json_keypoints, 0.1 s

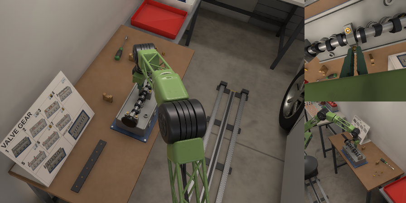R 975 -298 142, 0 0 -100, -55 84 0, 9. Base. Camera 287 197 1205, 45 -38 -81, -53 -84 11
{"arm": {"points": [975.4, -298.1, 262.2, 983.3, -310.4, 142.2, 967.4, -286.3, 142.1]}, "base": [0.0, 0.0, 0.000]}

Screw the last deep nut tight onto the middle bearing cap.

{"arm": {"points": [975.5, -299.1, 262.2, 979.4, -308.5, 142.2, 971.5, -290.1, 142.1]}, "base": [0.1, -0.1, 0.000]}
